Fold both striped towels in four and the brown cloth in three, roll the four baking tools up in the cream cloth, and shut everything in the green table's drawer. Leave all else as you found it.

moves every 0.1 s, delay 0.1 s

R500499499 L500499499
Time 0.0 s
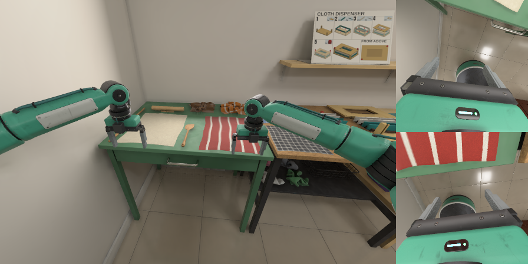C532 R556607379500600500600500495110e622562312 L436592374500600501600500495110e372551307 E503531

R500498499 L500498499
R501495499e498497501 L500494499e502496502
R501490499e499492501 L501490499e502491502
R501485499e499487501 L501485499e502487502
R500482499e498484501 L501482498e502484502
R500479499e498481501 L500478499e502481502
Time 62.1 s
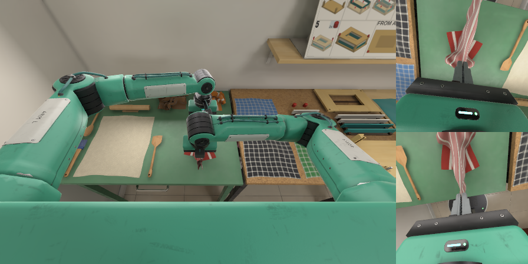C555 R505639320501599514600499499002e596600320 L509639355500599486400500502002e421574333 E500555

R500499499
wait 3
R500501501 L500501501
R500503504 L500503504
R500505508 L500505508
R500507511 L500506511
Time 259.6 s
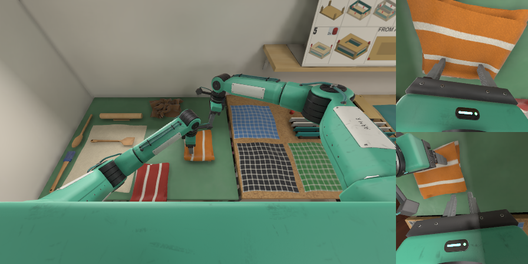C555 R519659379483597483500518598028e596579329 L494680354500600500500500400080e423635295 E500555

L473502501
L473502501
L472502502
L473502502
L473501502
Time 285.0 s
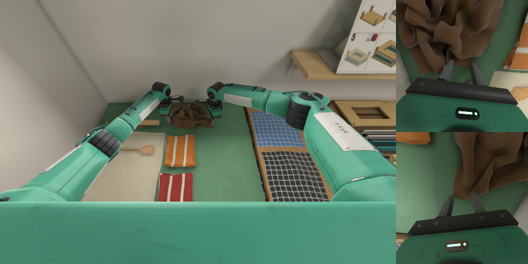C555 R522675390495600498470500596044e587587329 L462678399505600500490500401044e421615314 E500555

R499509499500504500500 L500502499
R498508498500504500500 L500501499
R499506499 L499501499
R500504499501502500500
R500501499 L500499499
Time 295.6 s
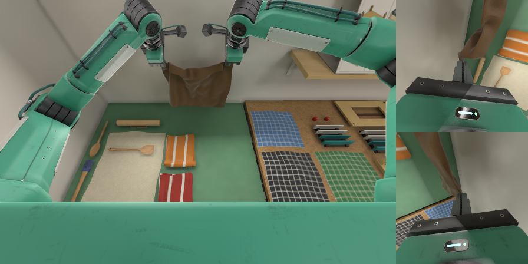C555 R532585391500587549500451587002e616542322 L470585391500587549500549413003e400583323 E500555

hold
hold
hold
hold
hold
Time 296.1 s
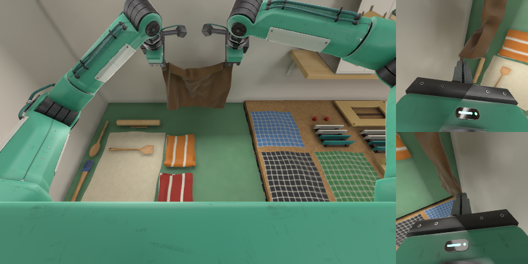C555 R532585391500587549500451587002e616542322 L470585391500587549500549413003e400583323 E500555

hold
hold
hold
hold
hold
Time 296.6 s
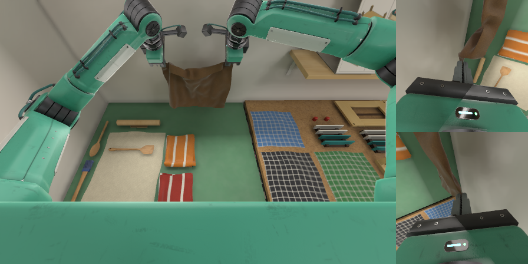C555 R532585391500587549500451587002e616542322 L470585391500587549500549413003e400583323 E500555

hold
hold
hold
hold
hold
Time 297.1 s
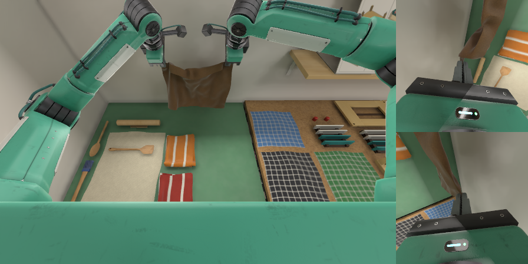C555 R532585391500587549500451587002e616542322 L470585391500587549500549413003e400583323 E500555

hold
hold
hold
hold
hold
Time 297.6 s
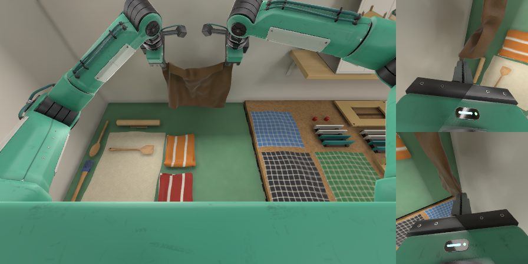C555 R532585391500587549500451587002e616542322 L470585391500587549500549413003e400583323 E500555

hold
hold
hold
hold
hold
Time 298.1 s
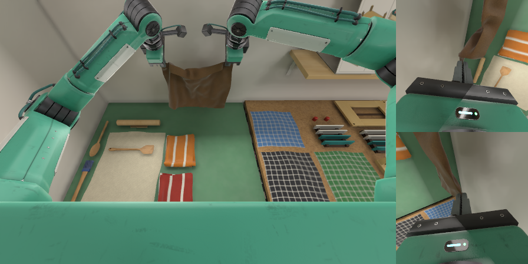C555 R532585391500587549500451587002e616542322 L470585391500587549500549413003e400583323 E500555

hold
hold
hold
hold
R501499499 L499499499
R503499499 L497499499
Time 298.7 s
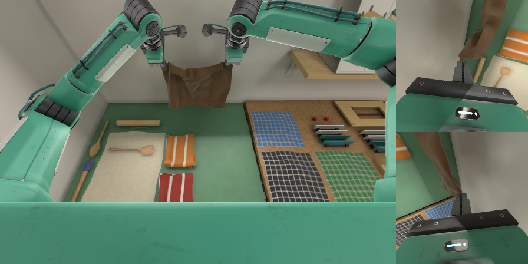C555 R532585391500587549500451587002e616542322 L470585391500587549500549413003e400583323 E500555

R504499499 L496499498
R505499498 L495499498
R505499498 L495499499
R505499499 L495499499
R505499499 L495499499
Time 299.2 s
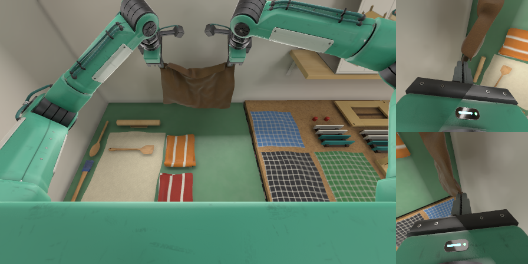C555 R535585391500587549500451587002e617542321 L467585391500587549500549413003e398583322 E500555

R505499499 L495499499
R504499499 L495498498
R504499499 L495498498
R505499498 L496499499
R505499498 L496499499
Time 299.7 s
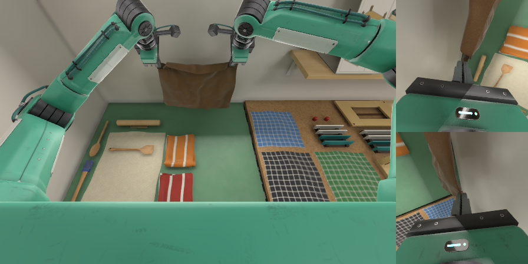C555 R537585391500587549500451587002e619542320 L465585391500587549500549413003e396583321 E500555

R505499499 L495499499
R505499499 L495499498
R505499499 L495499498
R504499499 L495499499
R504499499 L495499499
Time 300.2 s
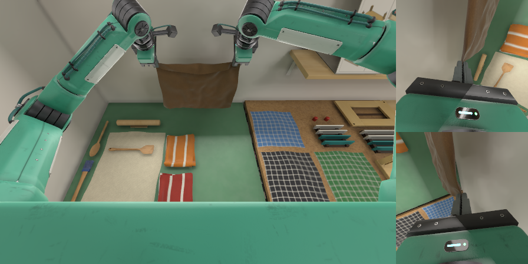C555 R540585391500587549500451587002e621543319 L462585391500587549500549413003e394584320 E500555

R505499499 L495499499
R504499499
L499499498
hold
hold
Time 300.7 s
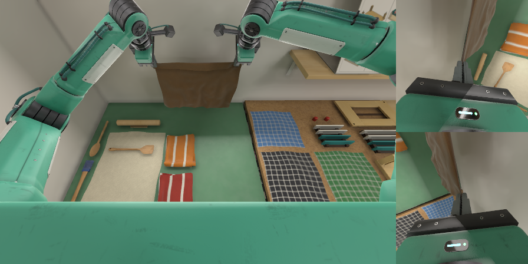C555 R541585392500587549500451587002e622543318 L461585391500587549500549413003e393584320 E500555

L499499499
hold
hold
hold
hold
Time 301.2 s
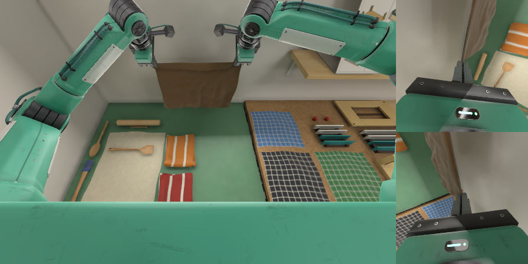C555 R541585392500587549500451587002e622543318 L461585391500587549500549413003e393584319 E500555

hold
hold
hold
hold
B496496500
B488487500
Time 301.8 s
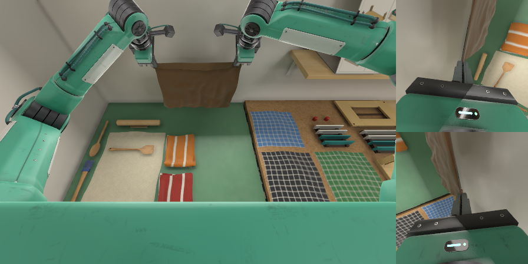C555 R541585392500587549500451587002e622543318 L461585391500587549500549413003e393584319 E500555

B478475500
B470466501
B464459501
B462456500
B462456500
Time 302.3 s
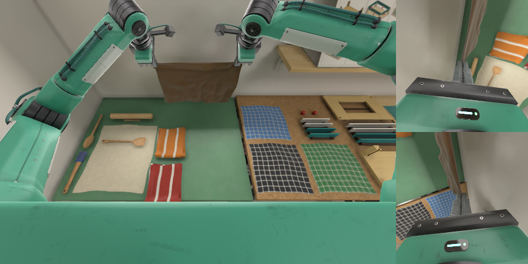C555 R542585391500587549500451587002e620543320 L461585391500587549500549413003e391584322 E500555

B464458500
R499500500 B469465500
B476474500
B486485500
hold
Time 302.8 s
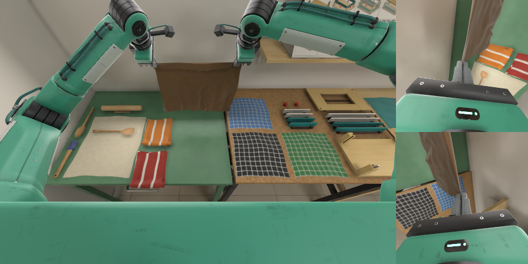C555 R541585392500587550500450587002e620543320 L460585392500587549500549413003e391584321 E500555

R496500502
hold
hold
hold
hold
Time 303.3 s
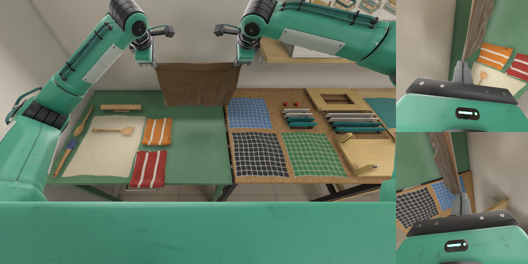C555 R541585391500587549500451587002e622543318 L461585391500587549500549413003e393584319 E500555

hold
hold
hold
hold
hold
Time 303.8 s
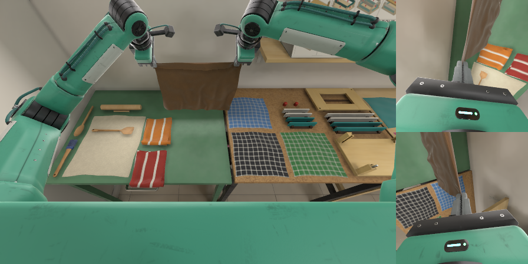C555 R541585391500587549500451587002e622543318 L461585391500587549500549413003e393584319 E500555

hold
R500499499
hold
hold
hold
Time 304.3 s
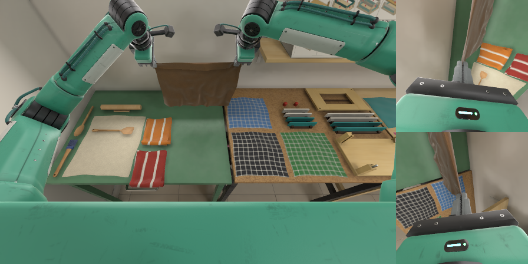C555 R541585392500587549500451587002e622543318 L461585391500587549500549413003e393584319 E500555

hold
hold
hold
hold
hold
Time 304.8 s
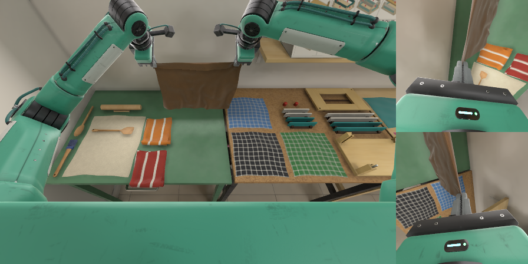C555 R541585391500587549500451587002e622543318 L461585391500587549500549413003e393584320 E500555

hold
hold
hold
hold
hold
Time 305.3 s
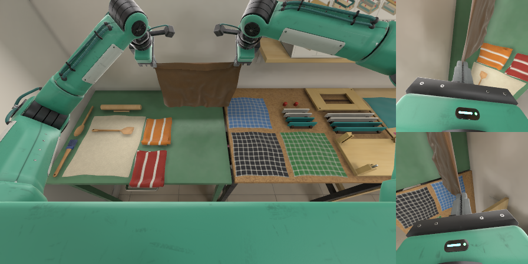C555 R541585392500587549500451587002e622543318 L461585391500587549500549413003e393584320 E500555

hold
hold
hold
hold
hold
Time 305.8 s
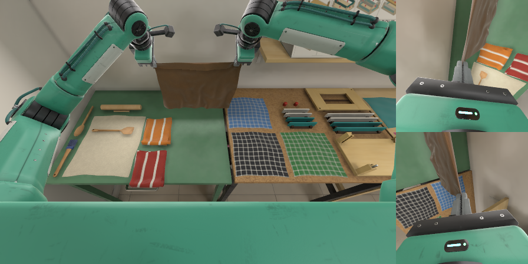C555 R541585392500587549500451587002e622543318 L461585391500587549500549413003e393584320 E500555

hold
hold
hold
hold
hold
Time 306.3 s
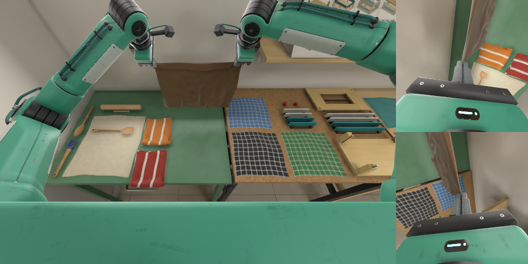C555 R541585392500587549500451587002e622543318 L461585391500587549500549413003e393584320 E500555

hold
hold
hold
hold
L500500499
R501503497 L501503497
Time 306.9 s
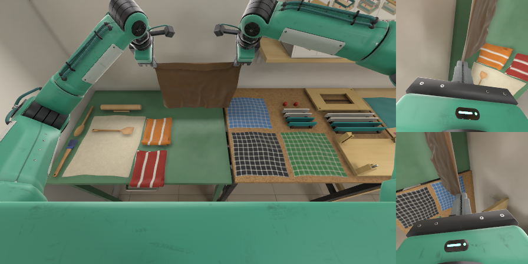C555 R541585392500587549500451587002e622543318 L461585391500587549500549413003e393584320 E500555

R502508495 L502508495
R504514493 L504513494
R504518491 L505518492
R504523489499500500500 L506523489499500500500
R505526486 L507526486
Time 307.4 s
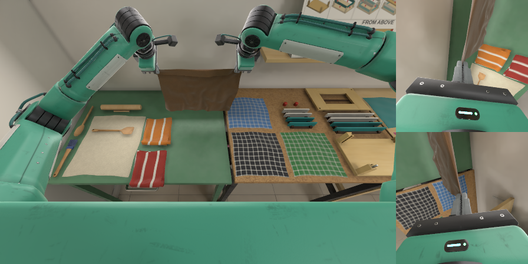C555 R543592389500587549500451587002e624546317 L463592389500587549500549413003e393587318 E500555

R505527484 L506527485
R504527483499500500500 L505527484
R503526483e506509496 L504526483499500500500
R502525482499500500500 L504525482
R502525481499500500500 L503526481498500500500
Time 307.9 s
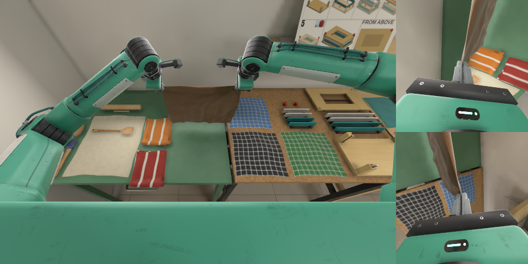C555 R545607381500588548500452588002e628552314 L466607381500588548500548412003e391595314 E500555

R501526479498500500500 L502526480498500500500
R501524478497500500500 L501524478497500500500
R500524476497500500500 L500524476497500500500
R499522476497500500500 L499522476497500500500
R499522475496500500500 L499522475497500500500
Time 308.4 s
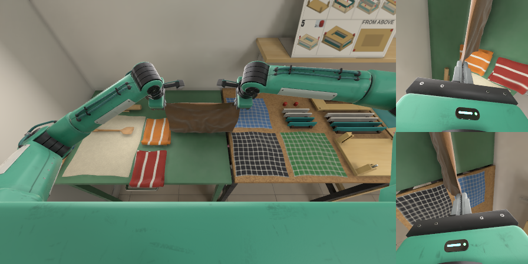C555 R545621370500590544500456590002e631558312 L466620370500590544500544410003e388602307 E500555

R500521476497500500500 L499521475497500500500
R500522476497500500500 L500522475497500500500
R500522475 L500522476497500500500
R500522475498500500500e502510497 L500522476
R500522475498500500500e502510497 L500522475498500500500
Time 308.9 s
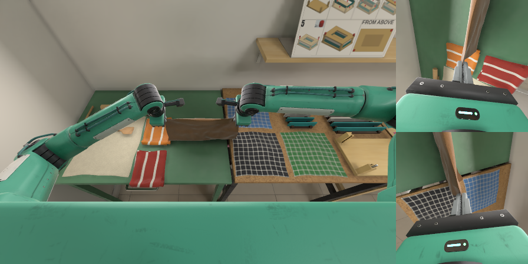C555 R545633358500592539500461592002e633565310 L466633358500592539500539408003e385608301 E500555

R499522475498500500500e501510498 L500521475498500500500
R499522475498500500500 L500521475
R500521476498500500500 L499521475498500500500
R500521475498500500500 L500521475498500500500
R500521475498500500500 L500521475498500500500
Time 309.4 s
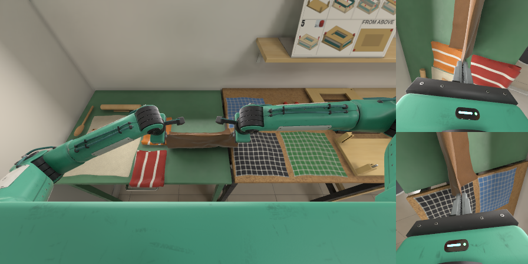C555 R545646344500593536500464593002e634572308 L466645344500593536500536407003e381615291 E500555

R500520475 L500520474
R500520475500500500500 L499520475
R500520476502500500500 L500520476501500500500
R500521476503500500500 L500521476502500500500
R500521475503500500500 L500521475503500501500
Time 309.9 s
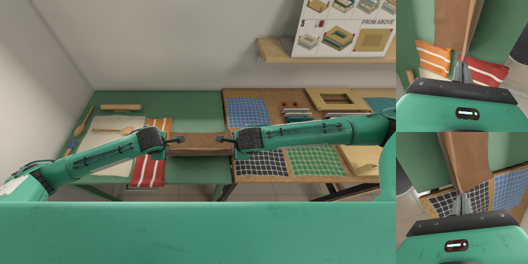C555 R545656332500593536500464593002e634578306 L466656333500593536500536407003e379618285 E500555

R500520476503500500500 L500520476503500500500
R500520475503500500500e497515496 L500520475503500500500
R500519475503500500500 L500519475503500500500
R499517474502500500500 L500517474503500500500
R500516472503500500500 L499516472503500500500
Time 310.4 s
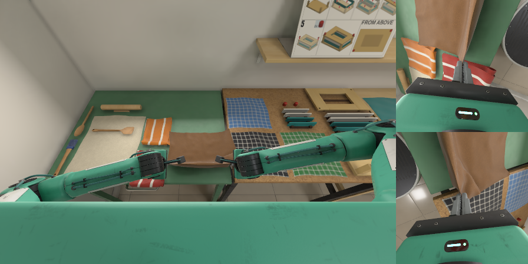C555 R545667320500591541501459591002e634588303 L466667320500591541500541409003e377622275 E500555

R500512471504500500500 L500512471504500500500
R500510470504500500500 L500510470505500500500
R500508470505500500500 L500508469505500500500
R500507470505500500500e495519492 L500507470505501500500
R500505473505500500500e495516494 L500504473504500500500
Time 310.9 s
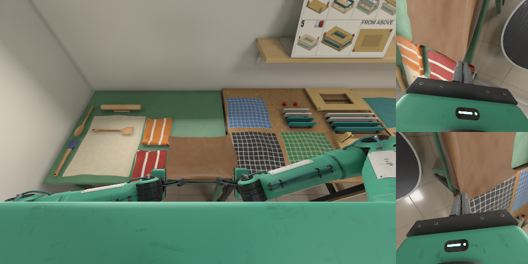C555 R545673305500588548501452588002e633599298 L466673305500588548500548412003e375626264 E500555

R500503477504500499500 L499502477504500500500
R500501482503500499500 L500501482503500500500
R500500487502500500500 L500501487502500500500
R500500493 L500500493
hold
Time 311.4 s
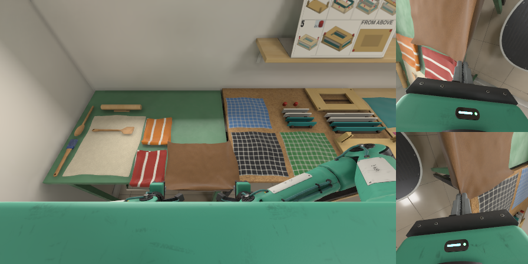C555 R545674295500585553500447585002e631606295 L466674296500585553500553415003e374627257 E500555

hold
hold
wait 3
R500499499500500500527 L500499500500500500527
hold
L500500499
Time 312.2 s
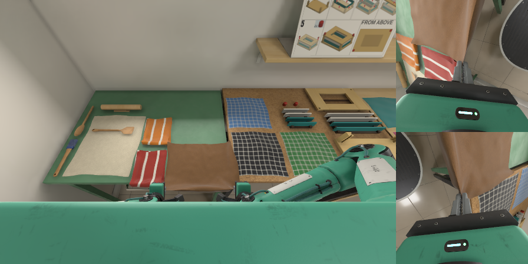C555 R545674295500585553501447585012e630606295 L466674296500585553500553415013e374627256 E500555

R500500499
hold
hold
hold
hold
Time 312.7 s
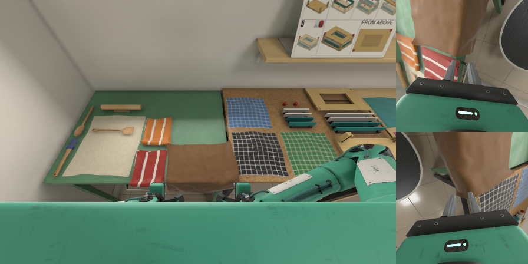C555 R545674295500585553501447585029e630606295 L466674296500585553500553415030e374627256 E500555

hold
hold
hold
hold
hold
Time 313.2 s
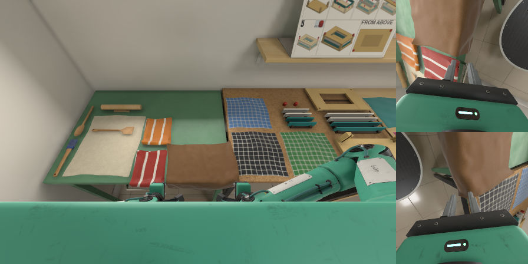C555 R545674295500585553501447585029e630606295 L466674296500585553500553415030e374627256 E500555

hold
hold
hold
R500493498500501500513 L500493498500500500490
R500485498498502501500 L500485498498500500500e500497507
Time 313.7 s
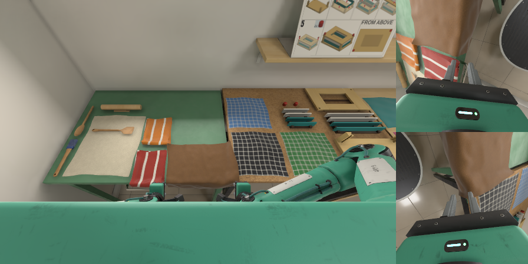C555 R545674295500585553501447585029e630606295 L466674296500585553500553415030e374627256 E500555

R499477497496504503500 L499477497496500500500e500497510
R498473498495506504500 L499473497495500501500e501498512
R497478500495510504500 L500477500495500501500
R496484504495514505500 L501484504494500500500
R495489508495515506500 L501489509494500500500
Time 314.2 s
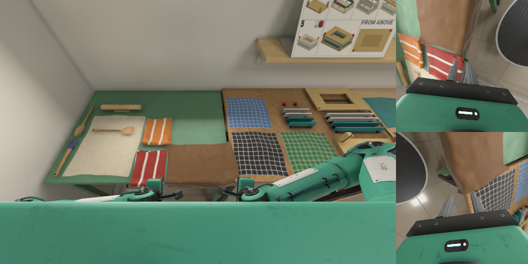C555 R544663295501589546515455588042e632603295 L466663295500589546499546411020e374626262 E500555

R494491513495515506500 L502491513495500500500
R494493517495516506500e500496505 L503492518495500500500
R493494521495516507500e498494506 L504494521494500500500
R492494523495515507500 L505495523495500500500
R492495524495515506500 L505495525495500500500
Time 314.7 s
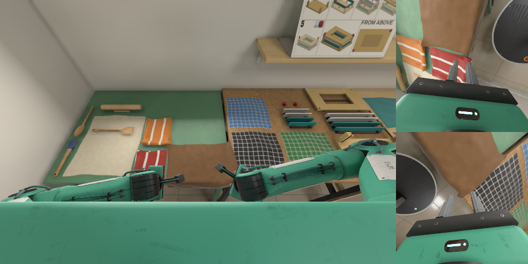C555 R541659304502593536544466583042e631602297 L467659304500593536499536407020e378626271 E500555

R492496525495516506500 L505496525495500500500
R492497525495516506500 L505497524495500500500
R492498524495515506500 L504498523495500500500
R492499522495515505500 L504499522495500500500
R492501521496516504500 L503501520495500500500
